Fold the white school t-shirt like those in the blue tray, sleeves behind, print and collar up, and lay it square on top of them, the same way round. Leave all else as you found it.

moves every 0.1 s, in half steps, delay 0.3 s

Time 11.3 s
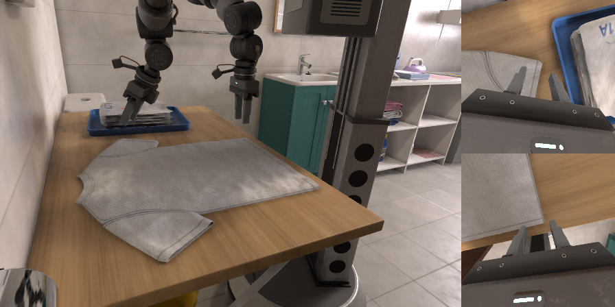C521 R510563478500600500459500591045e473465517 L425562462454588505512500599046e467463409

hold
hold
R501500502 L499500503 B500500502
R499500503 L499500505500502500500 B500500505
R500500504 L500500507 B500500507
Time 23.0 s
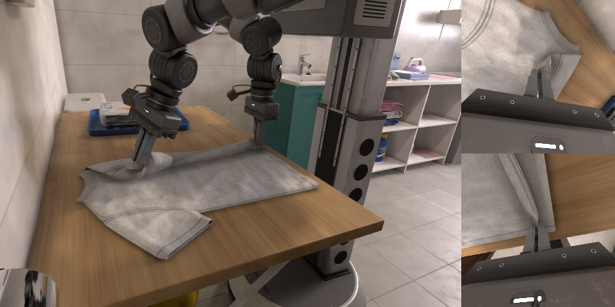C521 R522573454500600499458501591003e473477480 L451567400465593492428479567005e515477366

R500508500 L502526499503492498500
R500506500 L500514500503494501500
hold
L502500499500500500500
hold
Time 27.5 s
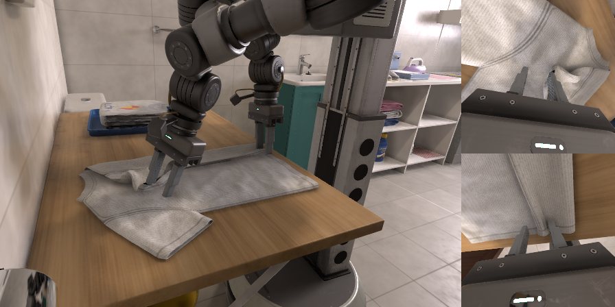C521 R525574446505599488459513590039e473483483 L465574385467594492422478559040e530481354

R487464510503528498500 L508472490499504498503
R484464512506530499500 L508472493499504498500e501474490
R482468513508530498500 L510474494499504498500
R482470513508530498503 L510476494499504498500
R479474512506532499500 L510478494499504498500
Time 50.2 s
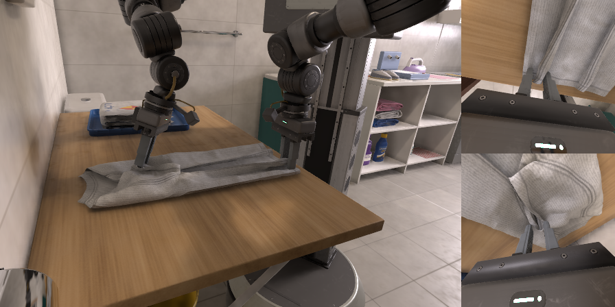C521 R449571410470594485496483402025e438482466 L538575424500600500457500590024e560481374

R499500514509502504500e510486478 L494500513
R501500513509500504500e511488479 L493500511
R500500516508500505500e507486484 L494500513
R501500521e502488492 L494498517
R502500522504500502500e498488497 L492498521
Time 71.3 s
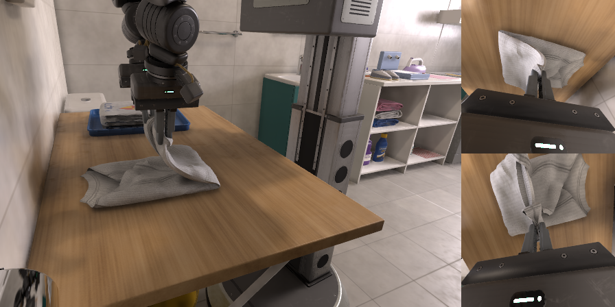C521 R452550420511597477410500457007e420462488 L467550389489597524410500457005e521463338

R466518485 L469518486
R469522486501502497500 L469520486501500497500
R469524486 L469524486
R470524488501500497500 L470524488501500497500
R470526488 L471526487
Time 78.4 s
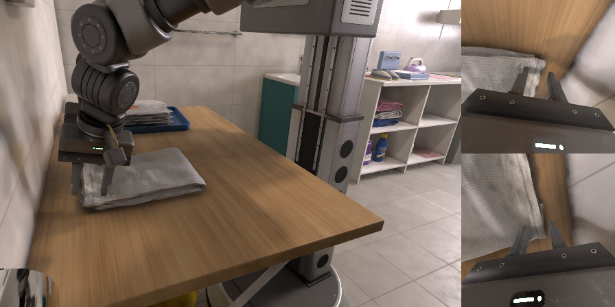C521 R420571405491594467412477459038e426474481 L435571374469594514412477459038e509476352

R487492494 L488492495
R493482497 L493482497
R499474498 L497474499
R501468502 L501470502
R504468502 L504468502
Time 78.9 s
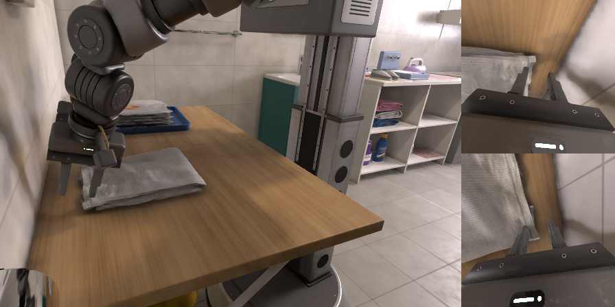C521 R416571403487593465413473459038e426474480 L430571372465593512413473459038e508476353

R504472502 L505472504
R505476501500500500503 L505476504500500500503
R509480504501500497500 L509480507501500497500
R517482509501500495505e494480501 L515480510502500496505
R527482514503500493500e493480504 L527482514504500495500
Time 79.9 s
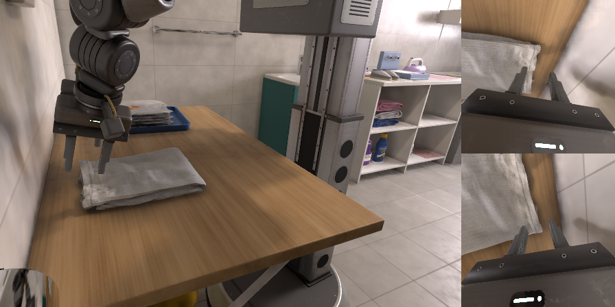C521 R421559406490594467412476459043e423465483 L435559375468594514412476459043e511469347

R552492525503500493500 L552492525501500495500
R550496521504500495500 L548494522503500493504
R546498522504500495500 L546496522503500493500
R545500520501500495504 L545500520504500495500
R543500521501500495500 L543502521502502496500
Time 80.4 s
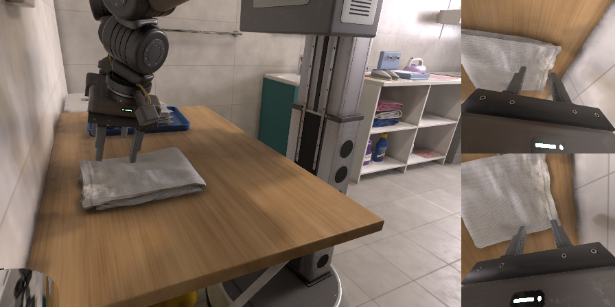C521 R434556411495595468411481459050e421464487 L448556381472595515411481458048e516466342

R543500521e500498500 L542502519502502496504
R542500519502500496500 L542500519501500495500
R542502519502500496504 L542502519
R542502519502500496500 L540502520502500496500
R542504519502500496500 L540502520502500496504e511496491
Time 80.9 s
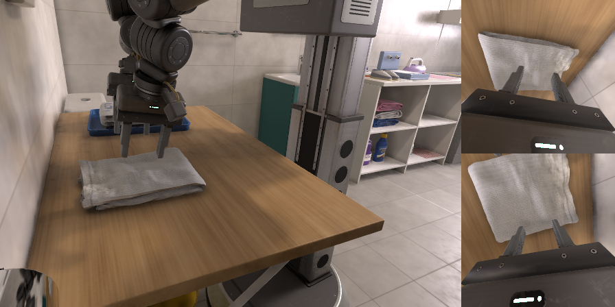C521 R444556417498595470410485458054e421464488 L459556386476595517410485458056e520467339

R542504519501500495500 L542502519501500495500
R542504519501500495504 L542504519501500495500
R540504520502500496500 L540506520502500496500
R539506519502498496500 L540506520502500496504
R539508519502498496500 L541508518502502496500
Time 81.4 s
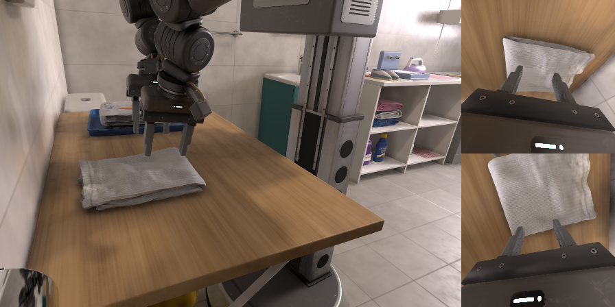C521 R455556421501596472410489458058e421466487 L469556391479596519410489457060e523467337

R538508517502500496500 L538508517502500496500
R526504512 L526506512
R510502506501500497503 L510502506501500497500
hold
R500500500500500500500
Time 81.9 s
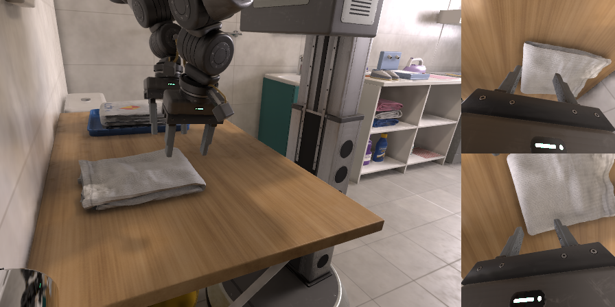C521 R464558426504596473410492457062e422469486 L479558395482596520410492457064e526469336

hold
hold
hold
L501498502
Re498494497 Le499498498
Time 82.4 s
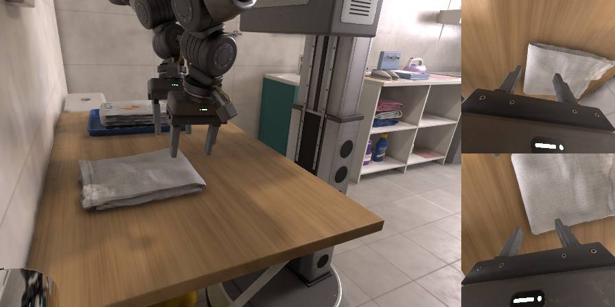C521 R466558427505596474410493458065e422469486 L480558396484596521410494457064e526469336

R500498500e498496497 Le499500498
R500498500e496500498 Le500504496
Re497504499 L500498500e500508496
Re496506498 Le500510496
Re496506498 Le500508496
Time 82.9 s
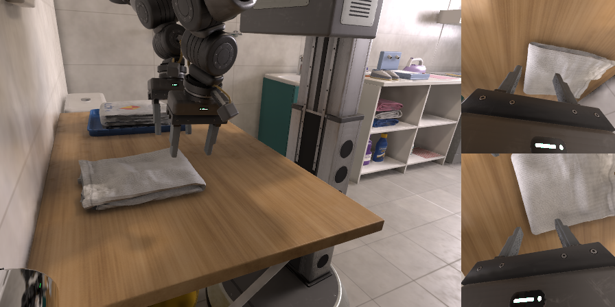C521 R466558426505596474410493458065e422469485 L480558396483596521410494457064e526469336

Re497508499 Le499510494
Re497508499 Le498510497
Re497508499 Le500510496
Re497506499 Le500508496
Re497508499 Le501512497
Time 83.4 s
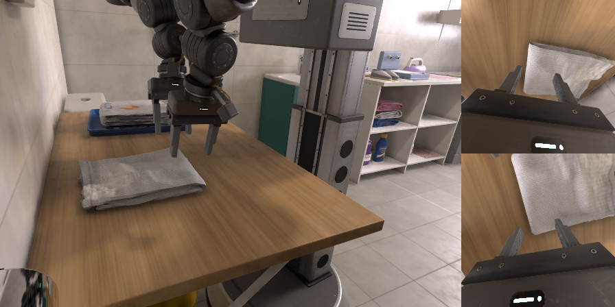C521 R466558426505596474410493458065e421470485 L480558396483596521410493457064e525472335

Re499506498 Le501512497
Re498508501 L500500500e501510497
Re498506501 Le501508497
R500502500e500506500 Le501506497
hold
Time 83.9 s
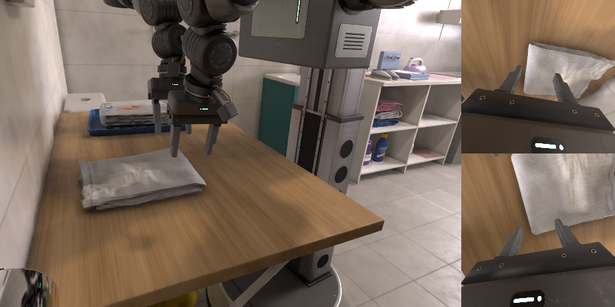C521 R466558426505596474410493458065e421472485 L480558396483596521410494457064e525474334

hold
hold
R500500500
hold
hold
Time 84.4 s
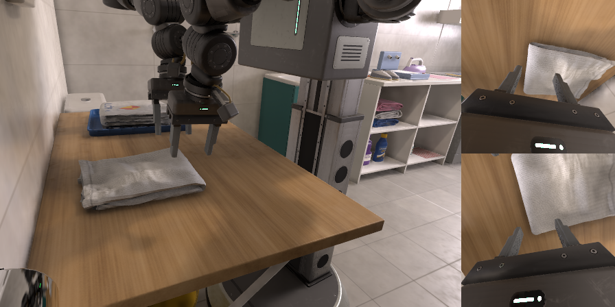C521 R466558426505596474410493458065e421473485 L480558396483596521410494457064e526476334

R504514502500500500497 L505514504499500503497
R508526505498500501494 L509526507499500503495
R509534507499500503500 L511534507498500504500
R506532506498500504497 L509534504498500504496
R505530504 L508532502498500504500
R504528502499500503500 L505530501499500503500
R500526500499500503500 L501526502499500503500
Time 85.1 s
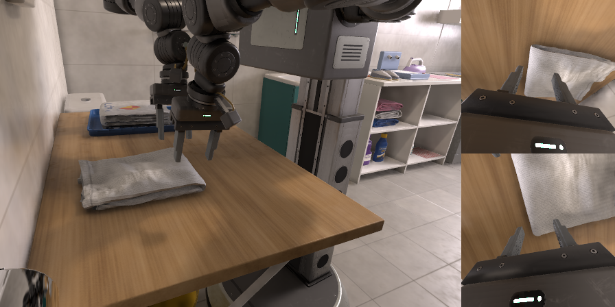C521 R467562427504596473410492458059e421477485 L481562397482596520410492457059e526479334

R500528500 L501528502
R498528501 L500526500
R498526501 L500526500
R501522502 L500522500
R500518500 L501520502
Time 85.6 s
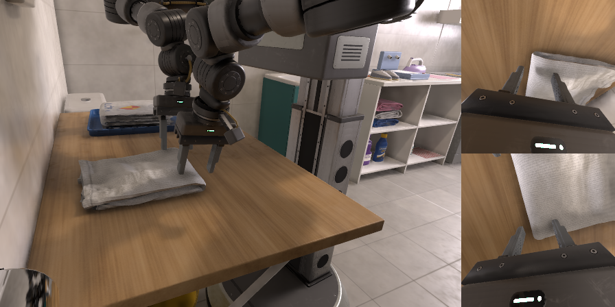C521 R467569427502596472410490458056e422483484 L482569397480596519410489458056e526485334

R500516500 L500516500
R500516500 L500514500
R500514500 L500512500
R500510500 L500512500
R501508502 L500510500
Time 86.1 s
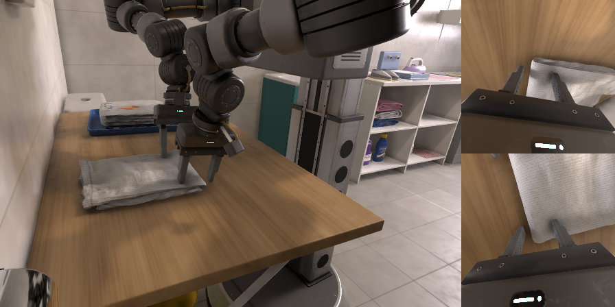C521 R467575428502596472410490458056e422487484 L482575397480596519410489458056e527490334

R501508502
L502506499
hold
L500504500
hold
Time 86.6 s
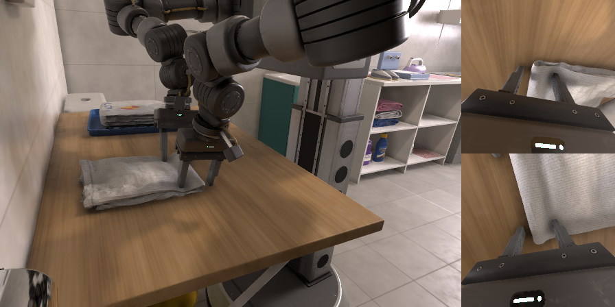C521 R467577428502596472410489458056e422489484 L482577397479596519410489458056e527491335

hold
R497504499500500500495 L499504498500500500494
R496504498500500500490 L496504498498500501489
R493504497499500503500 L493504497499500503500
R493504497499500503486 L496506498499500503496
R493506497499500503500 L495504496
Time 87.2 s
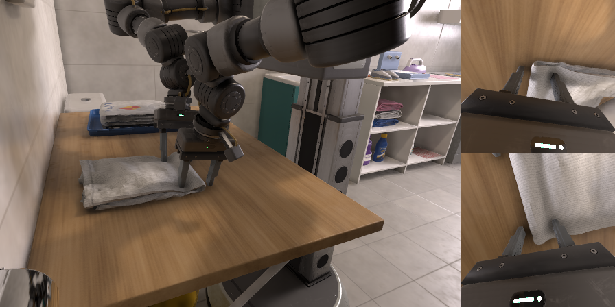C521 R467577427501596471410488458056e422489484 L482577397478596519410488458047e527491335

R491506496499500503481 L495504496498500501495
R493504497499500503500 L493506497498500501500
R495504499499500503495 L495506499499500503495
R495506499499500503500e503494493 L493506497499500503500
R495506499499500503495e501498497 L495506496499500503495e498498501
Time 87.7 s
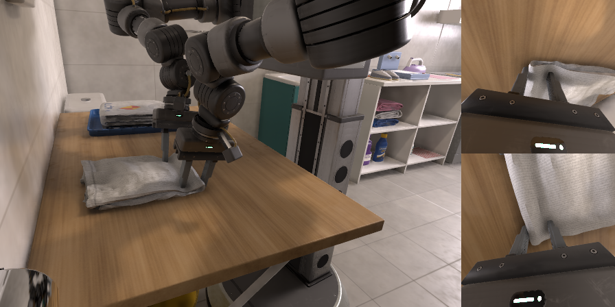C521 R466577427499596470411486458037e422489484 L481577397476596517410485458037e527492334

R493506497499500503500e501500497 L493506497498500504500
R495506499499500503495 L493506497499500503495
R495506499499500503500 L493506497499500503500
R495506499499500503494 L495506496498500501495
R493506497499500503500 L493506497497500502500
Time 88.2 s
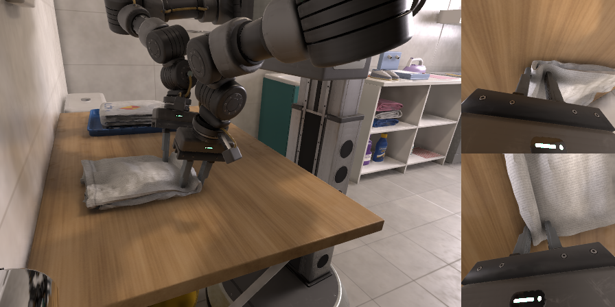C521 R464577426495595469411482458024e423488483 L480577396472595516411481458024e527491334

R493506497499500503495 L493506497498500501494
R493506497499500503500 L493506497499500503500
R495508499499500503492 L492508495499500503492
R495508499500500500492 L492508495499500503492
R495508499500500500495 L494508494498500501495
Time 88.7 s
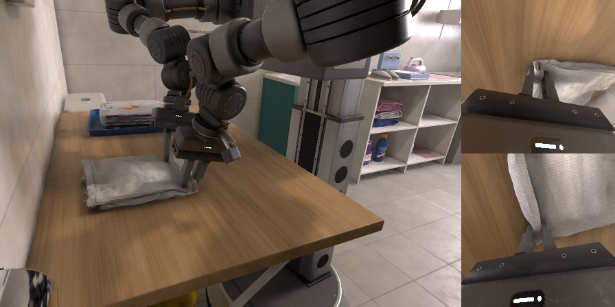C521 R463577426493594467412479458016e423488483 L479577396470594515411479459016e527492334

R496508500502502499495 L497508495499498498495
R497508499502500499495
R497508499502500499500
hold
hold
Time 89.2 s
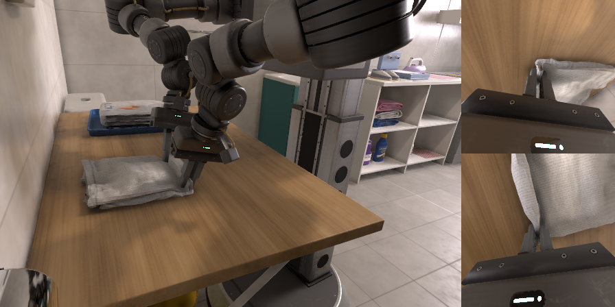C521 R463577425491594467412477459008e423488483 L477577396469594514412477458007e528492334

R497500499 L500500496
R496492500 L500492496
R496486500503500498500 L497486495501500497500
R497480499 L496480498
R497476499 L496474500
R497474499501500497500 L497472499501500497500
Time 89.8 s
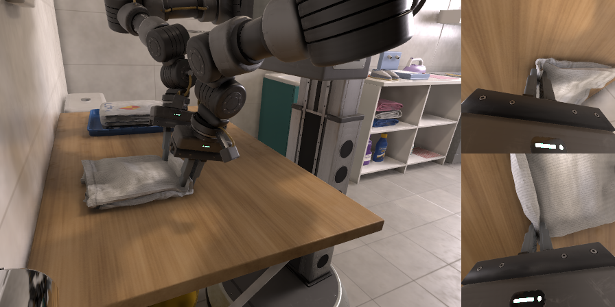C521 R462575425492594467412478458008e423487483 L477576395469594514412477458007e527491334

R495472499 L495470499
R493470497501500497500 L495470499501500497500
R493468497501500497500 L493468497501500497500
R492464495501500497500 L492466495502500496500
R491462496502500496500 L491464496502500496500
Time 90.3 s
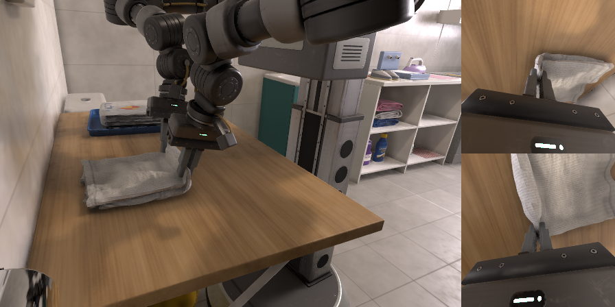C521 R461569425494595468411480458007e422483484 L476569395471594515412479458007e526486334

R491462496 L490462494
R490462494502500496500 L488462495501500497500
R488460495e499462505 L488458495501500497500
R488458495501500497500 L490458494502500496500
R488458495501500497500 L490460494
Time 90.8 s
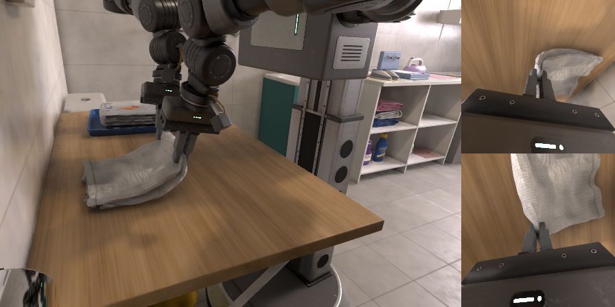C521 R459560424496595469411483458007e421476485 L474561394473595516411482458007e526480334

R488460495502500496500 L490460494501500497500e496462505
R488460495 L488460495500500496500
R490460494502500496500 L488458495501500495500
R490458494 L490458494
R490458494502500496500 L490458494502500496500
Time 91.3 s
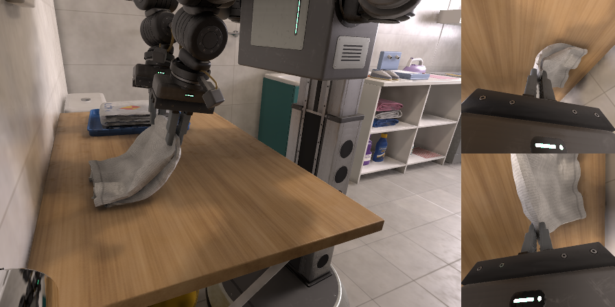C521 R456550422499596471410486458007e420467487 L471550392476595517411485458007e525472334

R490458494502500496500 L490458494
R488458495502500496500 L488458495502500496500
R486456497501500497500 L488456495
R488456495500500496500 L488456495502500496500
R490456494501500495500 L491456496501502495500
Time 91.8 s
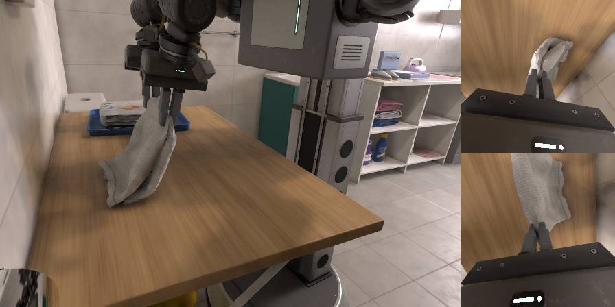C521 R454540421501596472410489458007e420460489 L469540391479596519410488457007e525464335

R490456494 L492456495
R492458495502500496500e508468505 L492458495502500496500
R493458497502500496500e509468507 L493458497502498496500e502468508
R496460498502500496500e508470505 L493460497502500496500e503458512
R497460499 L495460499501500497500e504450514
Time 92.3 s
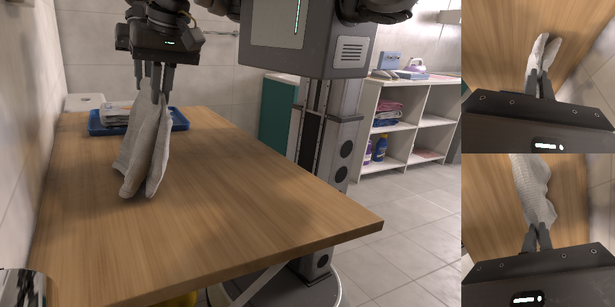C521 R451529420505596473410493458007e420454492 L466529390482596520410492458007e524457337

R498462501501500497500 L496462498501500497500e504458511
R498462501502500496500 L497462499501500497500
R497464499 L497462499502500496500
R499464498501500497500e510468506 L497464499
R500464500501500497500e514458508 L499464498501500497500e504466511
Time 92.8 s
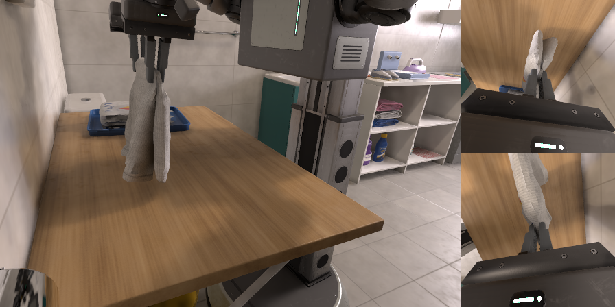C521 R450520419507596475410496458007e422447493 L465520389485596521410495457007e525447339

R500464500502500496500e514460508 L499464498501500497500e506458515
R500464500 L497464499501500497500e506460515
R500466500501500497500 L500466500502500496500
R500468500501500497500 L500470500
R500482500 L500480500501500497500
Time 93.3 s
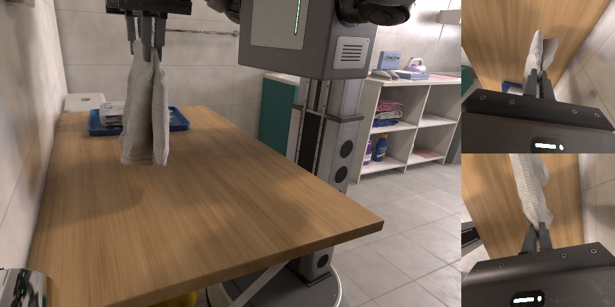C521 R449511419510597476409499458007e425438495 L464511389487597523410498457007e526440342

R500492500 L500492500
hold
hold
hold
hold
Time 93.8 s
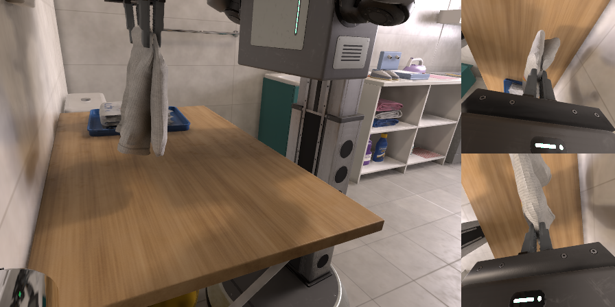C521 R449506419511597476409500458007e426435495 L464506389489597523410500457007e527435344

hold
hold
hold
hold
hold
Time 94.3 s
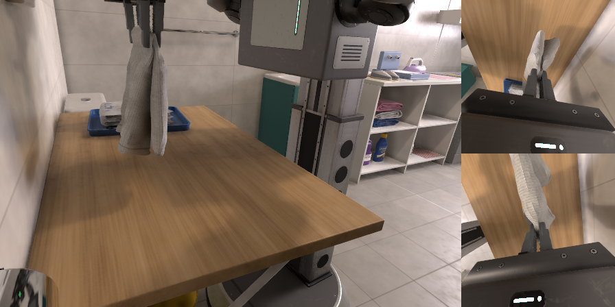C521 R449506419511597476409500458007e426435495 L464506389489597523410500457007e527435344

hold
R499500505500498500500 L500500504
R496500509 L499500510500498500500
R494500513501496497500 L497500514500496500500
R492498514501496497500 L496498516502496499500
R490498515502494499500 L497498518502494499500
R491500517502494499500 L498500520501494497500
R490500518502494499500 L499500522501494497500
R489500521501494497500 L498500524501494497500
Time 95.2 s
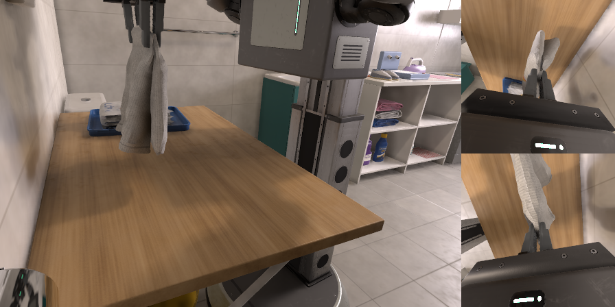C521 R448506421513596477411501455007e425435497 L463506391489597524411500455007e526435345

R489500525501492497500 L497500527502492499500
R490500527501490497500 L498500532502492499500
R491500531502488499500 L502500538502490499500
R492498537502488499500 L503498545501488497500
R493498544502486496500 L507498551502484496500
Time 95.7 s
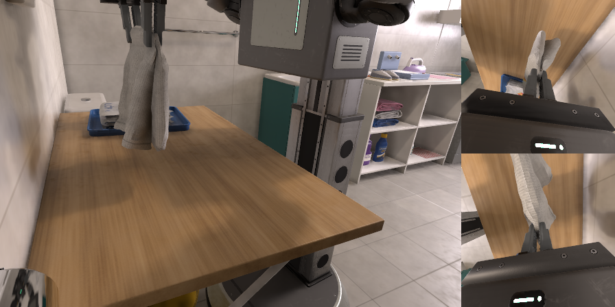C521 R446506426515596479413503450007e424436502 L462506397489597524413502450007e523436347

R493498546502484496500 L509498558502484496500
R493500551502482496500 L509500562502484496500
R494500552502482496500e497494541 L511500566504482495500e475492529
R495500554504482495500e502484543 L512500567504480495500
R496500556505480497500e508476542 L511498570504480495500
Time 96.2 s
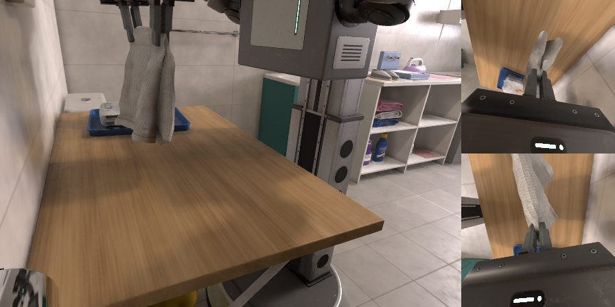C521 R444506436520596482420505440007e422436510 L464506409488596523420505440007e518436350

R496498556505480497500e506482538 L512498572503482498500
R496498556504480495500e502490538 L512500572505482497500
R498500555504480495500 L512500572505482497500
R497502553505482497500 L510500568504482495500
R497500550505482497500 L511500566504482495500
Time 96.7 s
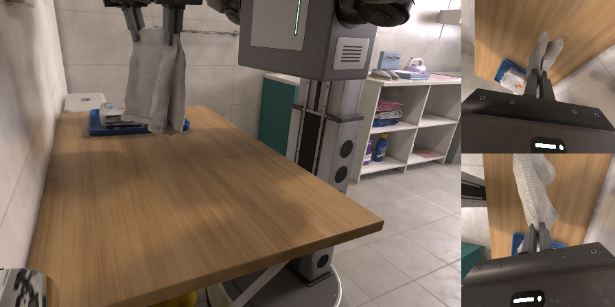C521 R442505450525596489431510428007e422433520 L466506426487596524431509429007e512434358

R498498548503484498500e508486530 L512500563503482498500
R501498544503484498500e514476527 L511498558503484498500
R500498539503486498500e512480523 L510498552503486498500
R500500535503488498500e507488519 L506498545503488498500
R499500529503490498500 L505500539503490498500
